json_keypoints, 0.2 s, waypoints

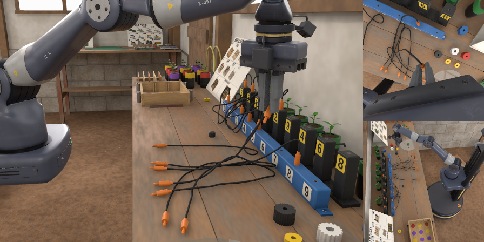R 637 -314 207, 3 4 -100, 64 -77 -1, 11. Base. Camera 391 -924 373, 12 95 -30, 99 -12 0
{"arm": {"points": [633.0, -319.0, 327.2, 627.1, -302.7, 207.5, 646.7, -326.2, 207.2]}, "base": [0.0, 0.0, 0.000]}

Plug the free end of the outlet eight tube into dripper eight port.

{"arm": {"points": [635.7, -320.7, 337.7, 645.3, -301.4, 219.3, 656.2, -318.1, 219.1]}, "base": [0.0, -0.1, 0.000]}
